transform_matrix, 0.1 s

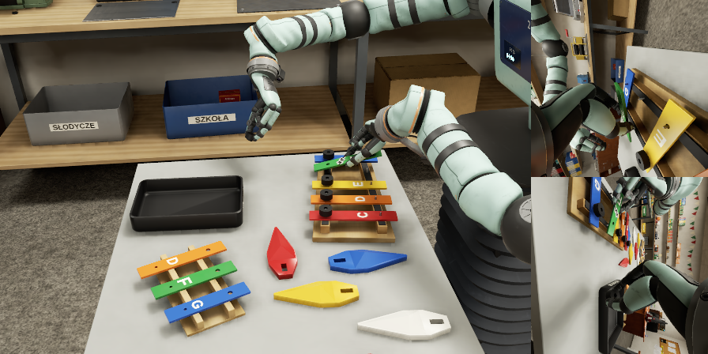R 619 -54 889, 52 25 -82, -43 90 0, 8, tips 13 24 105, 13 53 106, 5 37 53. L 440 28 860, 63 -10 -77, 15 99 0, 10, tips 13 -23 104, 12 -56 105, 5 -37 54. Camera 669 954 1395, -6 -85 -52, -100 9 -4
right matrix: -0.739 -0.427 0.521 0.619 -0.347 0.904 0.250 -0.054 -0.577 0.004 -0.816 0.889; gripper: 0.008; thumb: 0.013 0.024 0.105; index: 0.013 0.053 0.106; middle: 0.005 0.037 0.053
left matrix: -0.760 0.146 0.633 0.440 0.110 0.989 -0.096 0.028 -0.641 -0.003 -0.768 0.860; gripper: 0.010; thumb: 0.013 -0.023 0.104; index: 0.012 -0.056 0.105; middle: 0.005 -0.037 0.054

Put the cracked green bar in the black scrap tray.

right matrix: -0.739 -0.428 0.521 0.619 -0.348 0.904 0.249 -0.053 -0.577 0.003 -0.817 0.889; gripper: 0.000; thumb: 0.014 0.036 0.101; index: 0.015 0.041 0.102
left matrix: -0.760 0.146 0.633 0.440 0.109 0.989 -0.097 0.028 -0.640 -0.005 -0.768 0.862; gripper: 0.000; thumb: 0.014 -0.036 0.100; index: 0.014 -0.044 0.102; middle: 0.005 -0.038 0.053
